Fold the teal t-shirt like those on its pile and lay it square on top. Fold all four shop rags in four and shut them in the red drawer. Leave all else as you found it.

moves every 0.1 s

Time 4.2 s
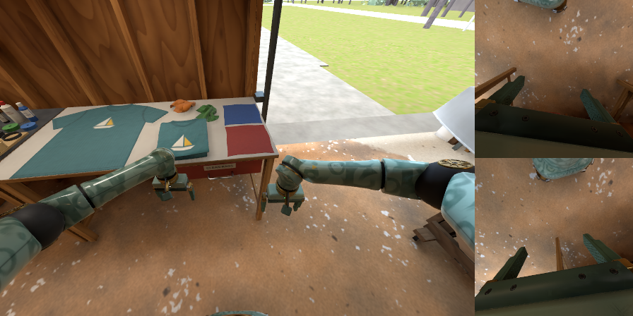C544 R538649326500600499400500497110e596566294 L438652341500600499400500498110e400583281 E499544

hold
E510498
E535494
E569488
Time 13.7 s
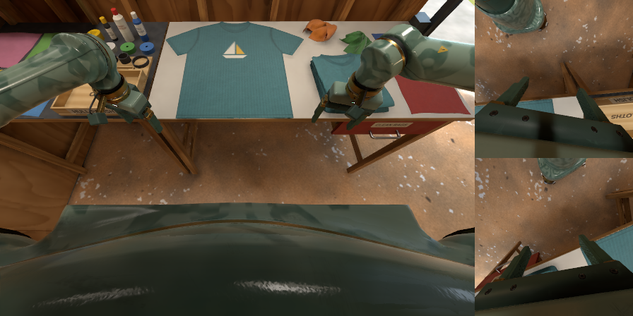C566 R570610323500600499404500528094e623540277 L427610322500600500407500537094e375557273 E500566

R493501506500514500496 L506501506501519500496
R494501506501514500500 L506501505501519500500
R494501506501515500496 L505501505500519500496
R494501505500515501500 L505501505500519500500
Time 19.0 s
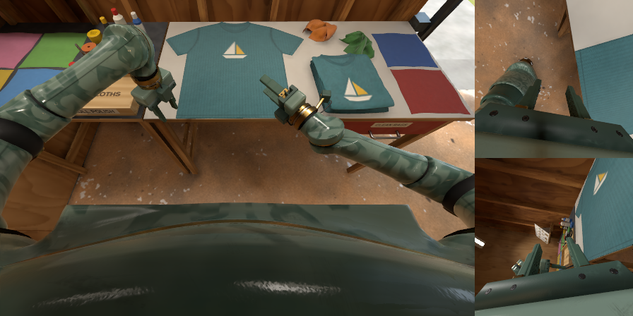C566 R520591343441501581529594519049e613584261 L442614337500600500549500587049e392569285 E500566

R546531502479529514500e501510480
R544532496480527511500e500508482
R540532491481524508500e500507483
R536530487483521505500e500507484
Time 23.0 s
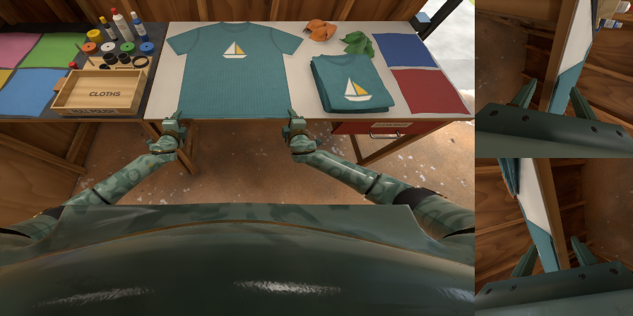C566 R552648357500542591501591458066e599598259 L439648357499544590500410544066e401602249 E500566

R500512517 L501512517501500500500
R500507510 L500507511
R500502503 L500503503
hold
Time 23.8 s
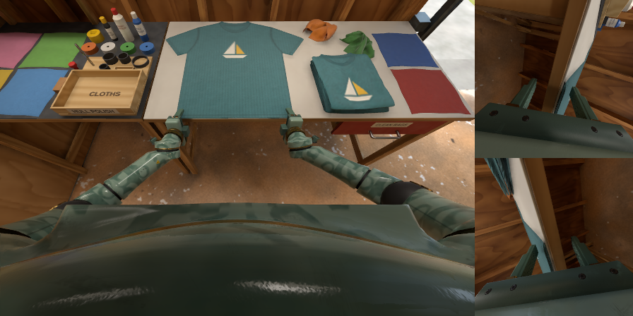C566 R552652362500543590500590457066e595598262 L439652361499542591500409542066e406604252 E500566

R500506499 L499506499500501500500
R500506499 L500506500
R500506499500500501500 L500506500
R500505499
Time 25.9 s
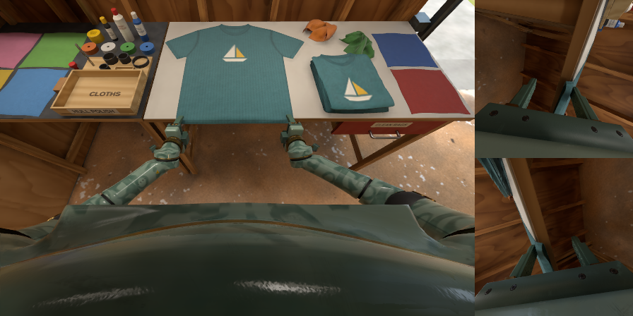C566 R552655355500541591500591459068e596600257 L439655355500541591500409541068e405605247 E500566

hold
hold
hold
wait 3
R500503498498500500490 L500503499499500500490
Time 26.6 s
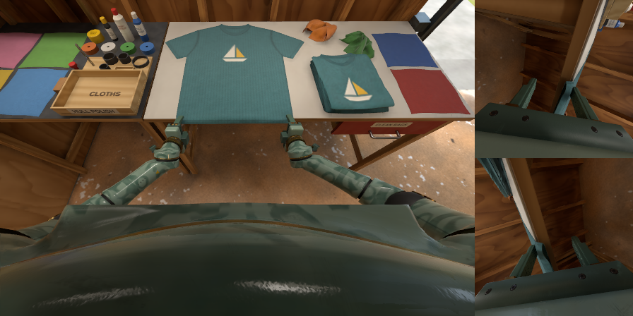C566 R552655355500541591500591459068e596600257 L439655355500541591500409541067e405605247 E500566

R500502498 L500501499
R500502498498499500488 L500502497498500500490
R500500498 L500500498
R500501498497500500488 L500500499498500500488
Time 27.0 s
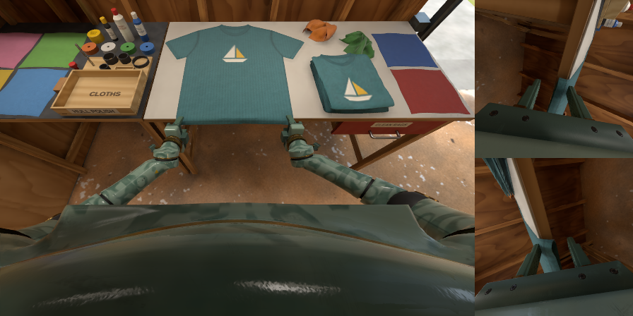C566 R552652355499540592500592460045e597600257 L439652355500540592500408540045e404604247 E500566

R500499499 L500498499
R500501499497500500489 L500500499498500500489
R501499499 L500497501
R501500498498500500488 L500494502499500500491
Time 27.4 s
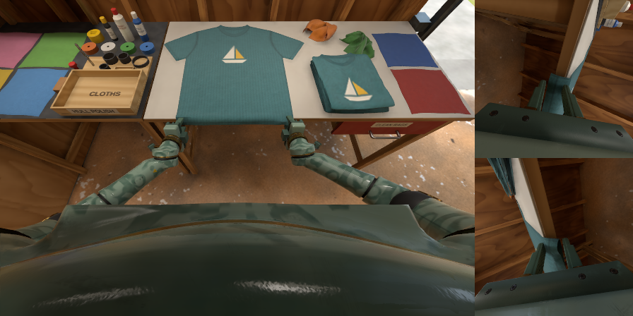C566 R553650355499541591500591459027e598599257 L439651354500541591500409541024e403604246 E500566

R500498499 L500493501
R500499499498500500490 L500494501500500500490
R500497500 L500494501500500500492
R500496501499500500492 L500494501500500500495
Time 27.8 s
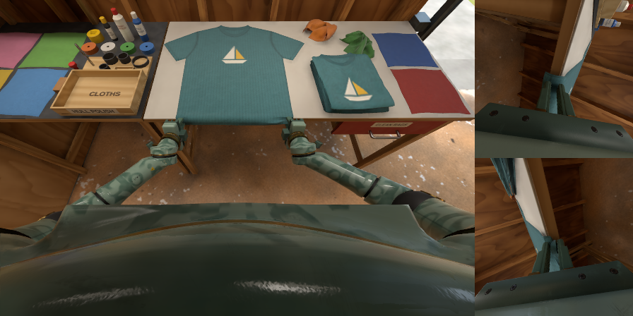C566 R552649355499542591500591458007e599598257 L439649355500542591500409542015e402603247 E500566

R500494502499500500500 L500494501
R500495502499500500495 L500495501500500500493
R501495502 L500495501
R501496501e503496504 L500496501
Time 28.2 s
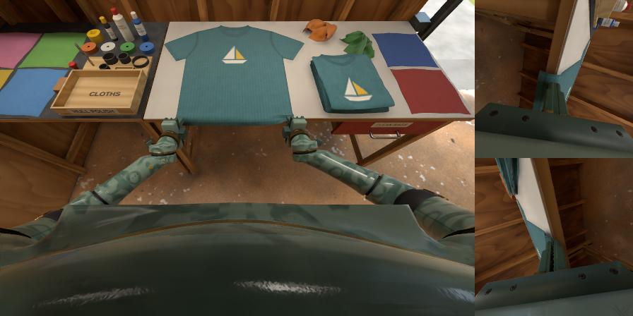C566 R552647356499543590500590457003e599598258 L439647355500542591500409542000e401602247 E500566

R500497501 L500497501
hold
hold
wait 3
L499499496500500500510
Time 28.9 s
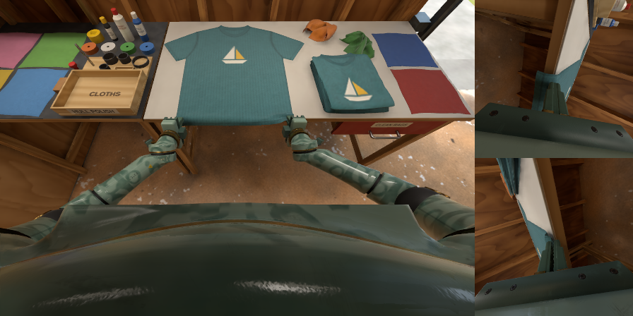C566 R552647356499543590500590457003e600597259 L439646356500542591500409542000e401602247 E500566

L498499493500500500520
L497499491
L497499492500500500517
L498503495
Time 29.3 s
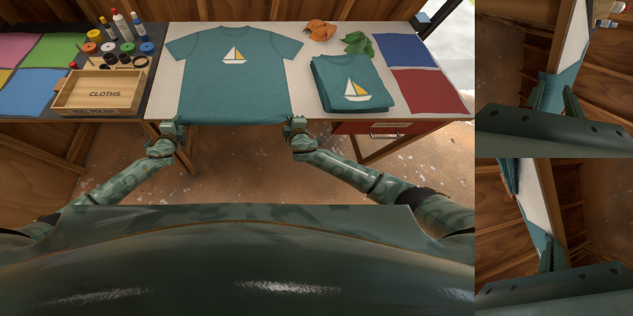C566 R552647356499543590500590457003e600597259 L438646352501542591500409542037e399602245 E500566

L499508498500500501518
L500511499
L500510499500500500517
L500510498
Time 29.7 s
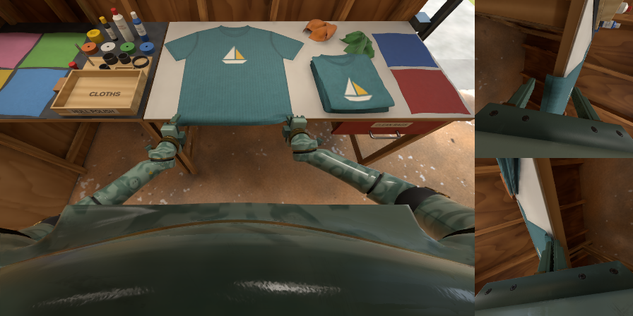C566 R552647356499543590500590457003e600597258 L438650352500542591500409542072e401603244 E500566

L500509500
L500506507
L500502514
L500500517
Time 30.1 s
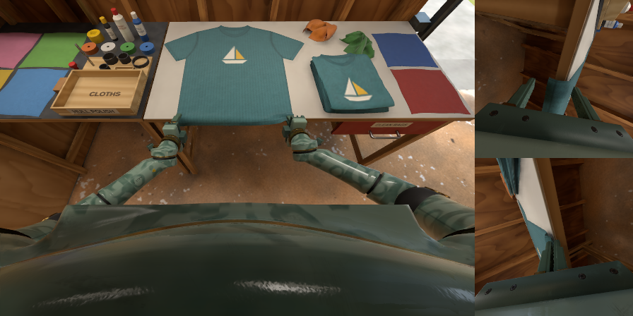C566 R552647356500543590500590457003e600597258 L438653355500542591500409542072e403604246 E500566

L500499517
L500499517
L500498516
L501495510
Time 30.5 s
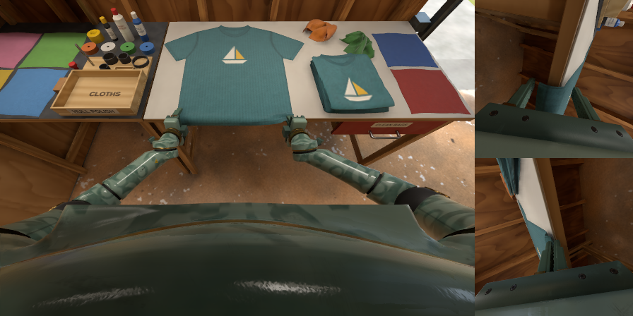C566 R552647356500543590500590457003e600597258 L438652362500542591500409542072e405603252 E500566

L500492503
L500493500
hold
L500499500
L500499500
hold
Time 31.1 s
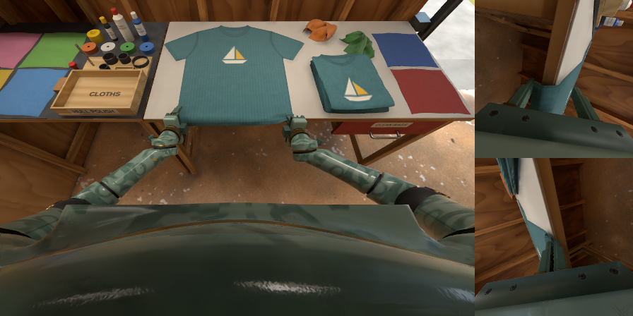C566 R552647356499543590500590457003e600597258 L438650363500542591500409542072e404603253 E500566

L500498500
L500496500
L500494498
L499493494
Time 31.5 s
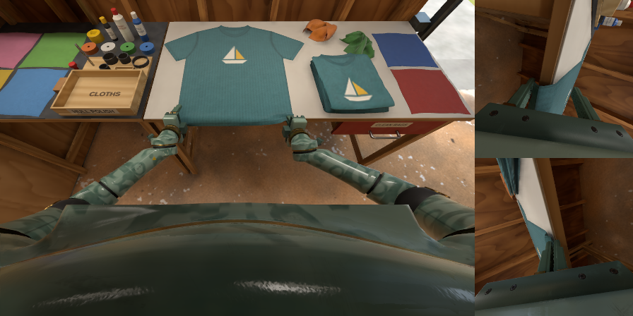C566 R552647356499543590500590457003e600597258 L438649363500542591500409542072e404602253 E500566

L499494492500500500493
L500494491e493497495
L500495492500500500492e494498496
L500497494e496499496
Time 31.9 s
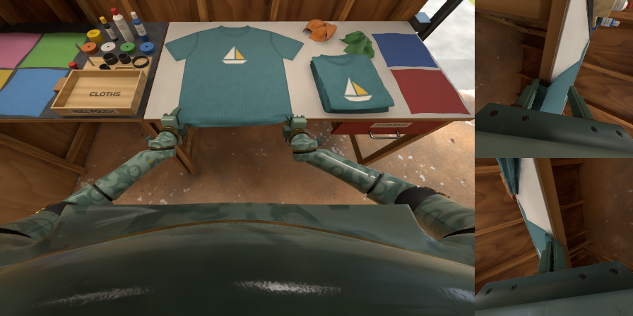C566 R552647356499543590500590457003e600597259 L438646359500542591500409542057e401601251 E500566

L500498495500500500493e497500497
L500497496
L500497495500500500490
L500497495
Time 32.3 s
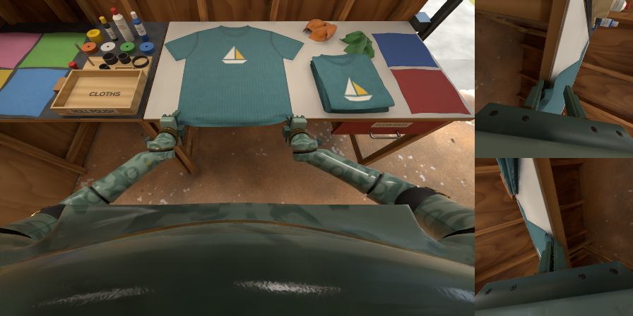C566 R552647356499543590500590457003e600597258 L438645357500542591500409542040e400601249 E500566

L500497495500500500490
L500498496
L500499497
L500499498
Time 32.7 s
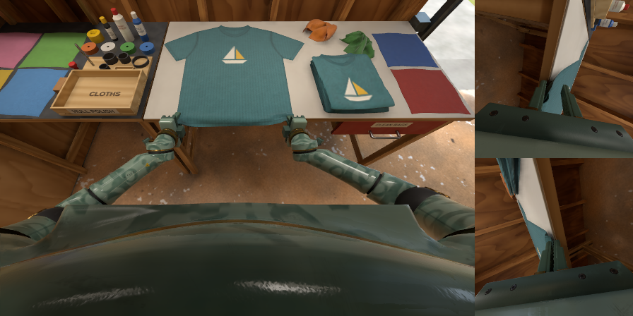C566 R552647356499543590500590457003e600597258 L438645356500542591500409542030e399601248 E500566

hold
hold
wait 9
L500499502500500500494
L500498504500500500486
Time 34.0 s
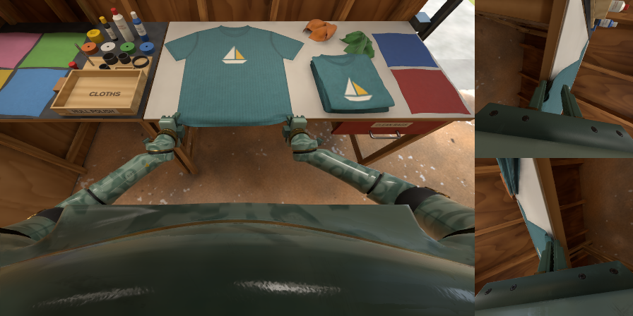C566 R552647356499543590500590457003e600597259 L438644356500542591500409542030e399601248 E500566

L500500503
L500503499500500500493
L500504497
L500504497500500500495
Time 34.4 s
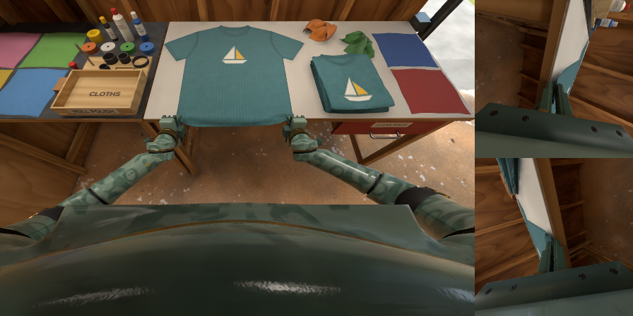C566 R552647356499543590500590457003e600597259 L438645356500542591500409542008e399601248 E500566

L500503498
L500503498
hold
hold
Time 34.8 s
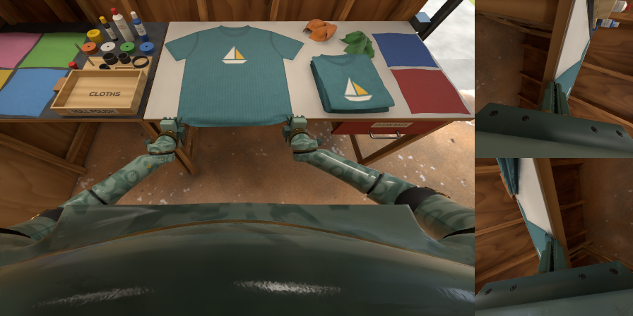C566 R552647356499543590500590457003e600597258 L438647356500542591500409542003e400602248 E500566

hold
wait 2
R500489496 L500489496
R500479492 L499479492
R501473490 L499474490
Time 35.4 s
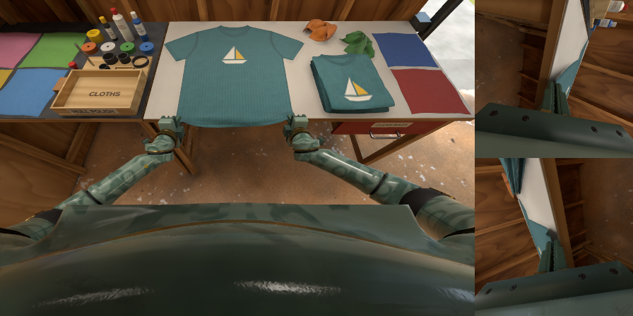C566 R552643354499543590500590457003e602596257 L438642354500542591500409542003e397600246 E500566

R501473490 L500474490
R501474491 L500473491
R500475491 L499473491
R501474491 L500474491501499500500
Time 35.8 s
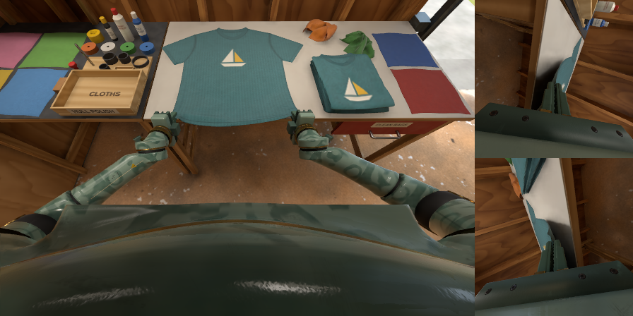C566 R553632350499543590500590457003e607593255 L438632350501542591500409542003e392597244 E500566

R501474491 L500474491
R501474491 L500474491
R500474491 L499473491
R500474491e509492500 L499473491e489491500
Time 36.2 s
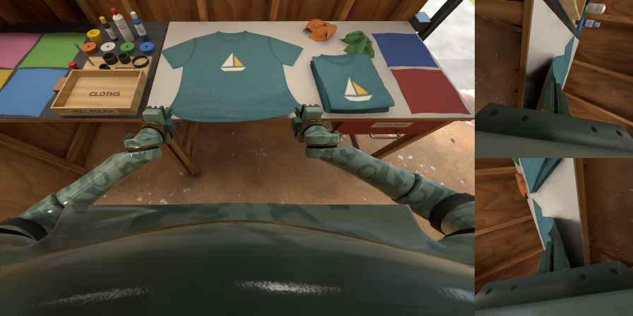C566 R553621347499543590500590457003e611590254 L438621346500542591500409542003e389595243 E500566

R500476491e508492500 L500476491
R501484495501500499500 L500485494
R500494498 L500494498
hold
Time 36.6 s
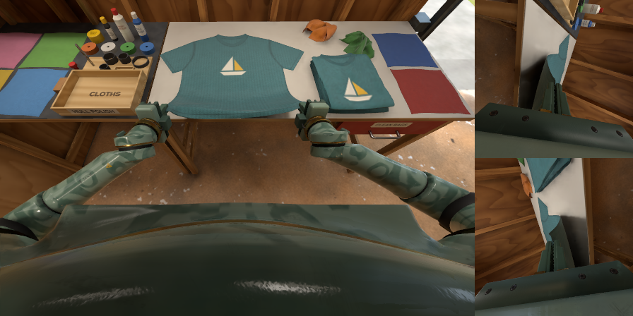C566 R553615344500543590500590457003e613588254 L438614344500542591500409542003e386593243 E500566

hold
hold
hold
hold
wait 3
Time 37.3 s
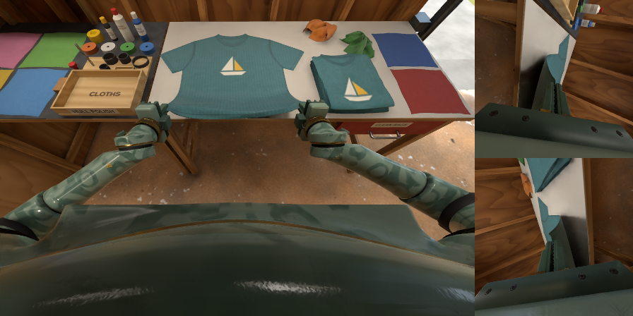C566 R553615344500543590500590457003e613588254 L438615344500542591500409542003e387593243 E500566

R501483499 L499483499
R501467500 L499467499
R501459500 L499459500
R501460500 L499460500
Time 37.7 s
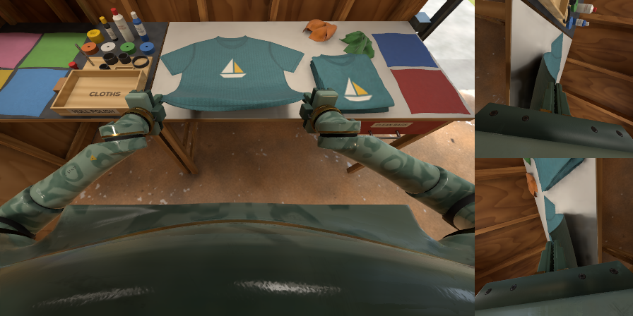C566 R553602344500543590501590457003e614586256 L437602344500542591500409542003e385591245 E500566

R502460499 L499459500
R501459499e503489513 L499459500
R501459499 L499460500
R501459500 L498460500
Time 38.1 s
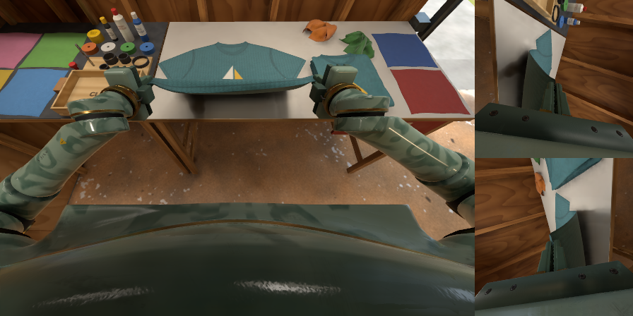C566 R554586344500543590501590457003e615582261 L437585344500542591500409542003e384588251 E500566

R501460500 L499460499
R502460500500500501500 L499460499
R501460500 L499460500
R501460500 L499460500
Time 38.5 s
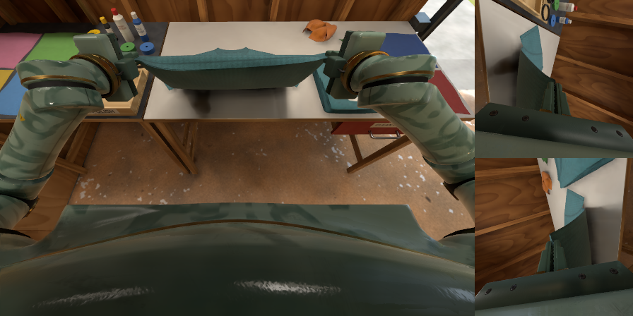C566 R554569344499543590500590457003e614578268 L437569344500542591500409542003e385585260 E500566

R501462499 L499462500
R501463499501500500500 L499464500501500500500
R500464500 L500465500
R500465500501500500500 L500465500501500500500
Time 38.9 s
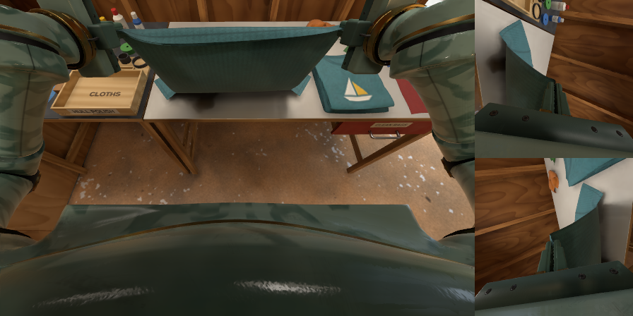C566 R554554344499542591500591458003e611573276 L437554344500541591500409541003e386580270 E500566

R500465500502501500500 L500466500501500500500
R500465499 L500466499
R500465499501500500500 L499465499501500500500
R500465499 L499465500
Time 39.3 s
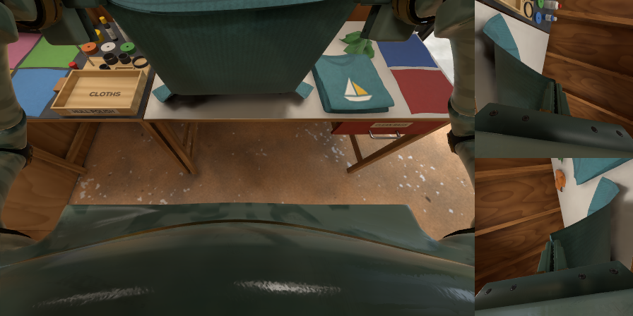C566 R554540344500541591500591459003e609565285 L436539344500540592500408540003e388571280 E500566

R500464499501500500500 L500465500502500500500
R500465499 L500465499
R500465499502500500500 L500465499
R500465499 L500465499501500500500e503471515
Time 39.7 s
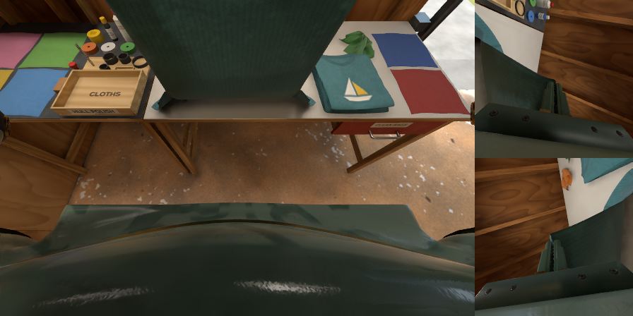C566 R554527344500540592500592460003e608553290 L436527344500539592500408539003e388558287 E500566

R500465499 L500465500
R500465499501500500500 L500465500
R500465499e495472507 L500465499501500500500
R500466498502500500500e498471503 L500466498502500500500
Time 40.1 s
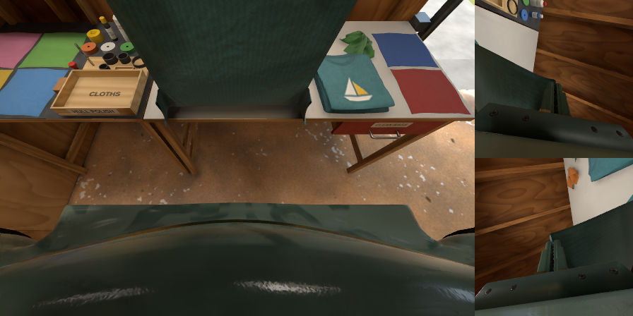C566 R554511344500539592500592461003e607540294 L436510344500538592500408538003e388545291 E500566

R500469495e504470498 L500470495502500500500e498472501
R501474491502500500500e505473495 L500475492502500500500e492472495
R500477488502499500500 L500477489502500500500
R499478488 L500478489502500500500
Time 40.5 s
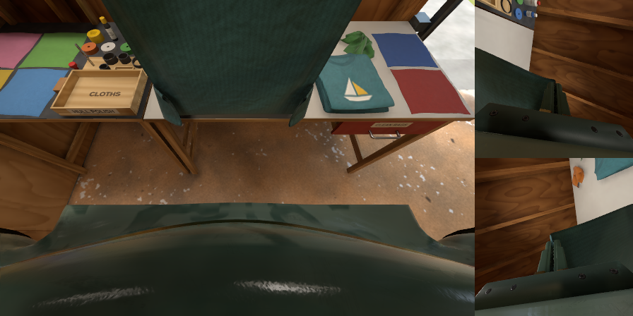C566 R554500341499537593500593463003e608529293 L436500341500536593500407536003e387534291 E500566

R500478490502500500500 L500478489502500500500
R500477490 L500478490502500500500
R500477489502500500500e504475490 L500477489
R500477488502500500500 L500477489502500501500
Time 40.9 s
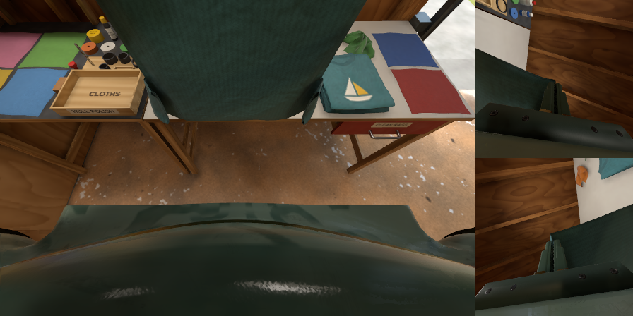C566 R554492338500535594500594465003e609519290 L436492337500534594500406534003e386525289 E500566

R501477489502500500500 L500477489e496477491
R501477489502500500500 L501477490502500500500
R500478489502500500500 L500478489
R500480490502500500500 L500480490502500500500
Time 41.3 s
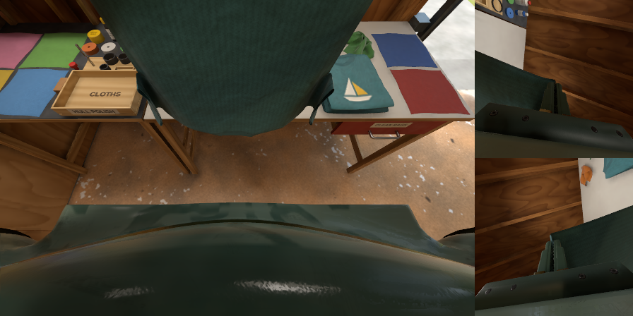C566 R555483334500533595500595467003e610512287 L437483333500532595500405532003e385516286 E500566

R500486494 L500486494
hold
hold
hold
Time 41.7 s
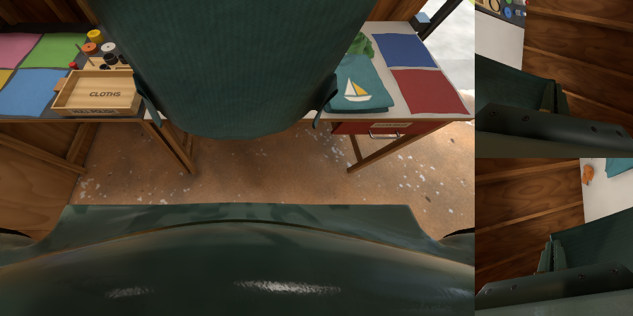C566 R555480332500532595500595468003e609509286 L437480332500531595500405531003e386514285 E500566

hold
hold
R500501499 L500501499
R500505500e504502495 L500505500e494501494
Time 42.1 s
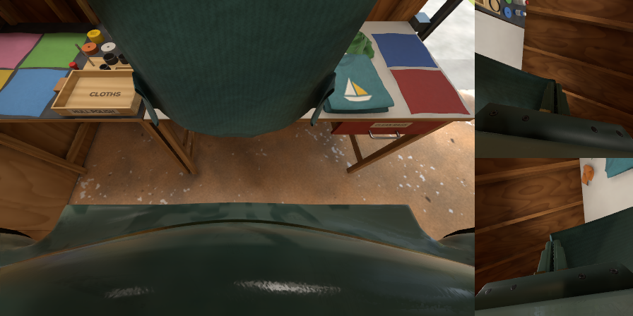C566 R554480332500532595500595468003e609509286 L437480332500531595500405531003e385514285 E500566

R500510501e507503491 L500510501e491503489
R500515500e508507490 L499515501e491507490
R500519500e508511492 L500519500e492512492
R500524500e508516493 L500525500e492516493
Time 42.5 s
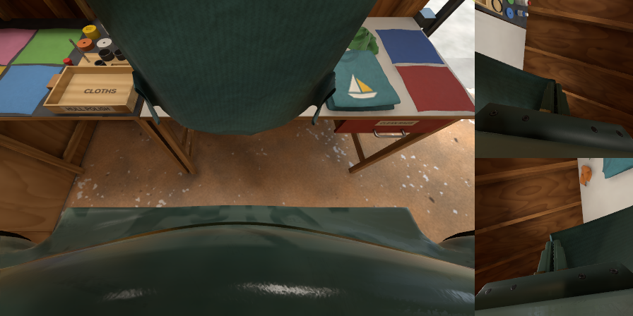C566 R554480330500532595500595468003e612504281 L437480330500531595500405531003e382509279 E500566

R500529500e508519494 L500529500e492520494
R500527500e506519496 L500527501e494520496
R500525500e505519498 L500525500e495519498
R501521500e503517499 L500521500499500500500e497517499
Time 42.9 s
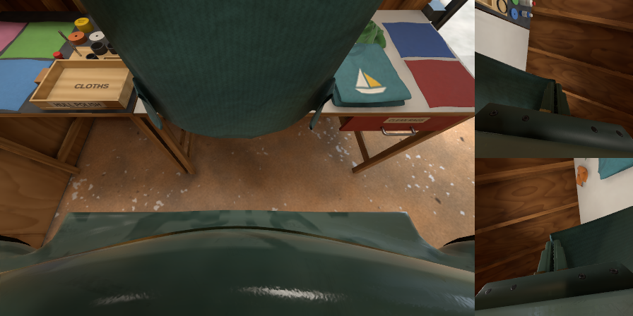C566 R554482327500532595500595468003e615503275 L436482327500531595500405531003e379507274 E500566

R500520500e503517500 L500521499e497518500
R500521500e502518501 L500521500e497519501
R500522500e503519501 L500523500e497520501
R500523500e503519500 L500523500e497520501
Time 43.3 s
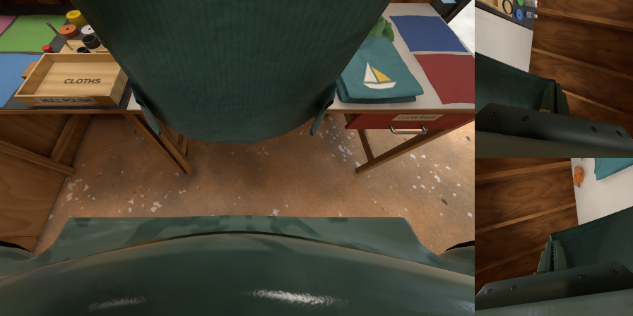C566 R554482323500532595500595468003e616500271 L437482323500531595500405531003e378505270 E500566

R500523499e503519501 L500522499e497520501
R500522499e502519501 L499522499e497519501
R500521499499500500500e502518501 L500522500e497519501
R500522499e502519501 L500522500e497520501
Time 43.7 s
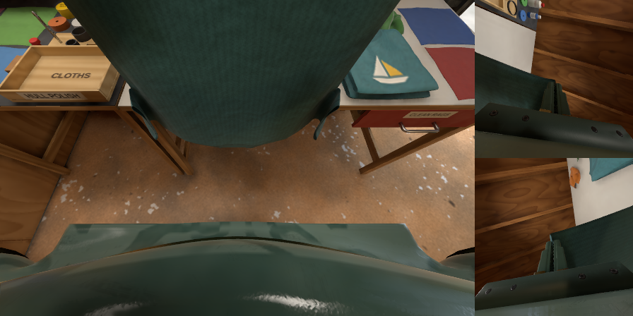C566 R554481319500533595500595467003e617498267 L437481319500531595500405531003e377503266 E500566

R500523499e503520501 L500523499e498520502
R500522499e503520501 L500522499e498520502
R500521499e502519501 L500521499e498520502
R500522498501500500500e503520501 L500522498e497520501
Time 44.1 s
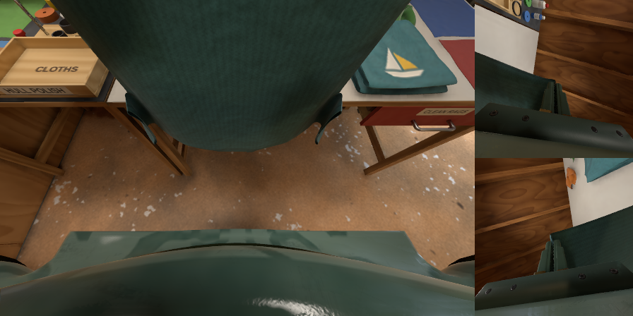C566 R554481314500533595500595467003e618496263 L437480313500531595500405531003e376501261 E500566

R500522498e503519500 L500521498e497519501
R501518498e502517500 L500518497e498517501
R500511497e500513500 L500512497501500501500e500514501
R500506496e500507498 L500507497e499508499
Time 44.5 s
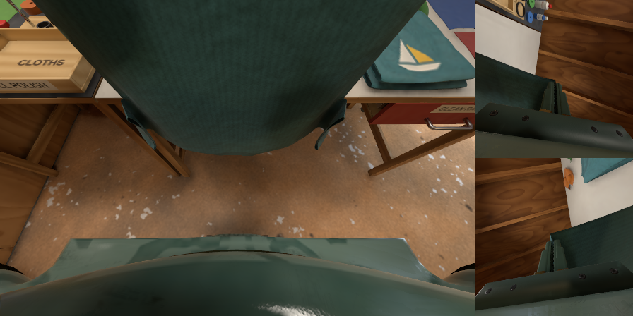C566 R554479308500532595500595468003e619495258 L437479308500531595500405531003e376500257 E500566

R500502497501500500500e501502497 L500501498e499502497
Le499499498
hold
hold
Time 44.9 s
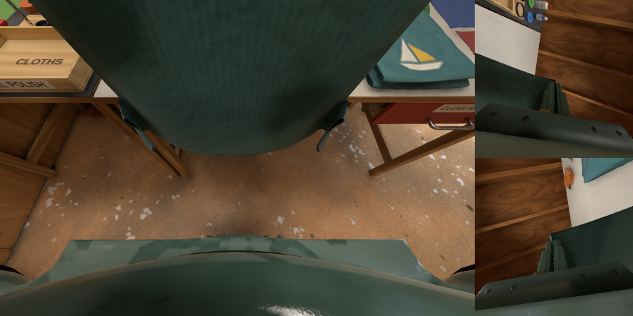C566 R555478307500531595500595469003e619494257 L437477307500531595501405531003e376499256 E500566

L499501500
R500499499
L500500499
hold
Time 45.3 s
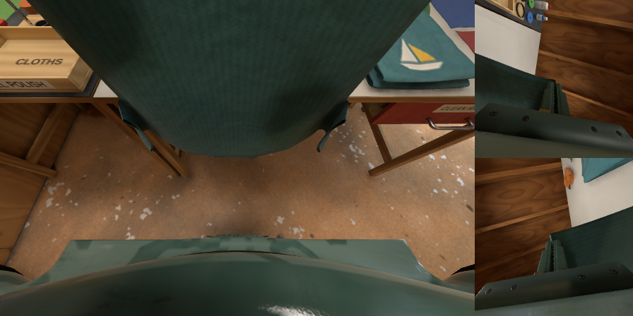C566 R554478307499531595500595469003e619494257 L436478307500531595501405531003e375499256 E500566

hold
hold
hold
hold
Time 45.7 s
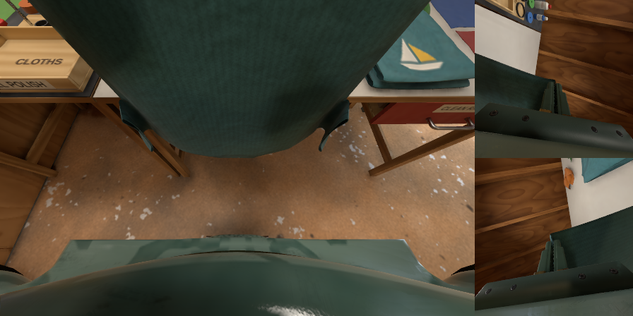C566 R554478307499531595500595469003e619494257 L437478307500531595501405531003e376499256 E500566

hold
hold
hold
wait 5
R500508509499500500500e499508512 L500508509499500500500
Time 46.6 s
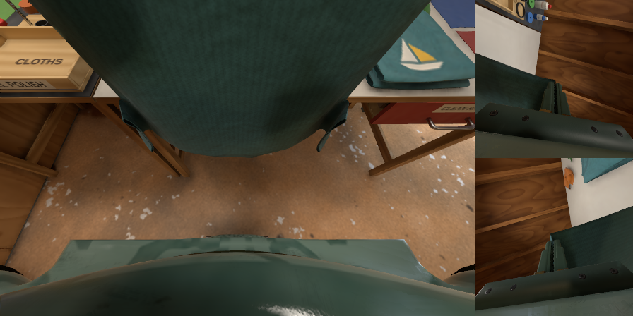C566 R554478307499531595500595469003e619494257 L437478307500531595501405531003e375499256 E500566

R500516519498500500500e499514519 L500516518
R500521526e499517519 L500520525498500499500
R500520525498500499500 L500520524498500499500
R501518523498500499500 L500519522498500500500
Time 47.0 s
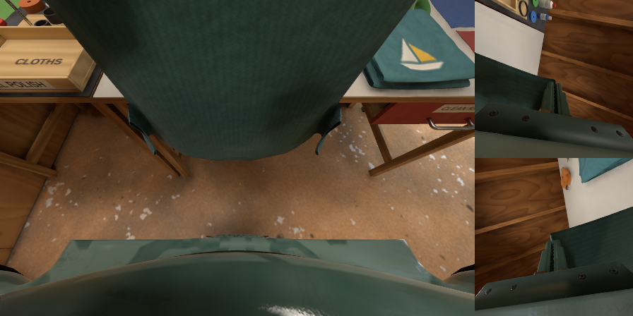C566 R554485316500534594500594466003e619500264 L437485316500534594500406534003e375504260 E500566

R500518523498500500500 L500519522498500500500
R500519523498500500500 L500520524497500500500
R500520523498500500500 L500520524
R501519523498500500500 L500519523498500500500
